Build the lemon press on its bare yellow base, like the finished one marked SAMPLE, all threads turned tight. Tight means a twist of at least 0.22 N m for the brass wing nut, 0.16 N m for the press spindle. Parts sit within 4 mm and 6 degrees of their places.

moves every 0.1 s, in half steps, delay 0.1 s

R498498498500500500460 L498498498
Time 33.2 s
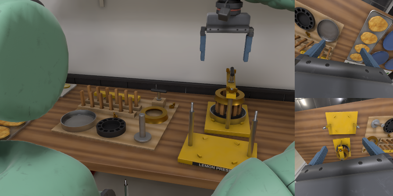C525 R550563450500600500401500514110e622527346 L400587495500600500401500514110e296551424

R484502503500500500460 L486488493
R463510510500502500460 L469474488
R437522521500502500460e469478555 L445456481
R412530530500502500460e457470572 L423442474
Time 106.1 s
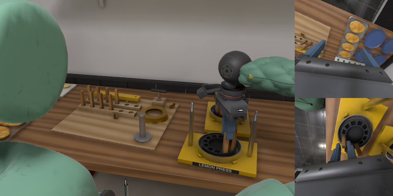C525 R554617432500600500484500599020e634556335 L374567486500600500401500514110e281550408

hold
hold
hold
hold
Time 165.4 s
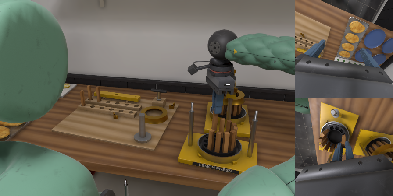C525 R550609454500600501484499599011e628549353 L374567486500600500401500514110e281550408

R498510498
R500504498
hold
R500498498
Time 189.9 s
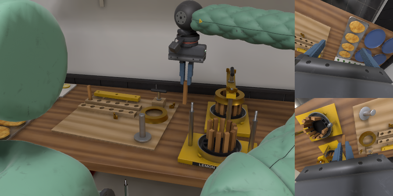C525 R528588466499600500407499536011e614540376 L373567486500600500401500514110e281550408

R560498415
R547520428
R532558451
R517584475500502500500e517538485
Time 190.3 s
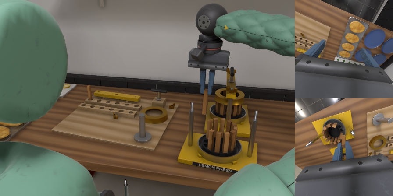C525 R541591449499600500407499536011e625546357 L373567486500600500401500514110e281550408

R507582488e508530500
R500568494e504524508
R498544498
R498524498
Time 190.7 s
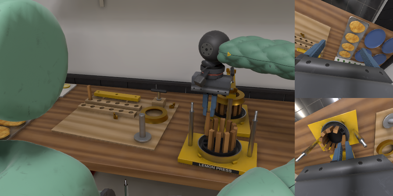C525 R542609447500600500407500537011e628554354 L374567486500600500401500514110e281550408

R500512498
R500506498
hold
hold
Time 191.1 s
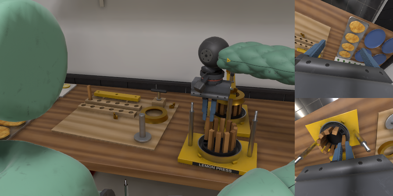C525 R542611447500600500407500537011e629555354 L374567486500600500401500514110e281550408

R500498498
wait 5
R496498498
hold
hold
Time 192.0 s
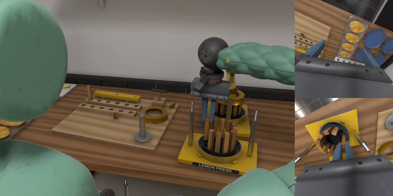C525 R542611447500600500407500537011e629555355 L373567486500600500401500514110e281550408

hold
R500500498
R500504498
R500506498500498498500
R500508498
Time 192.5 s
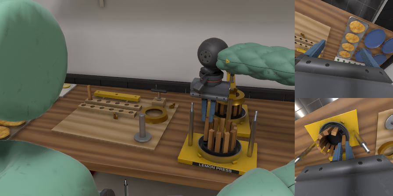C525 R542612447500600500407500537011e628555355 L373567486500600500401500514110e281550408

R500508498500500500500
R500508498
R500508498
R500508498
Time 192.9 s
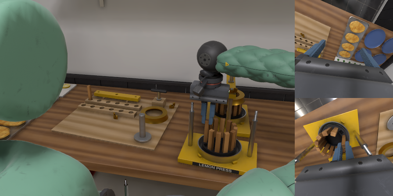C525 R542614447500600500407500536011e629556355 L373567486500600500401500514110e281550408

R500508498
R500506498
R500504498
hold
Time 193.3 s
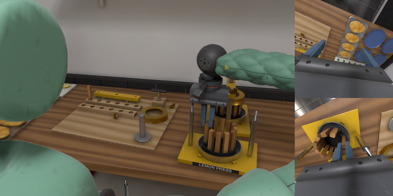C525 R542617447500600500407500536011e629557355 L373567486500600500401500514110e281550408

hold
R500498498
hold
R500498498500500500510
R500498498500500500509
hold
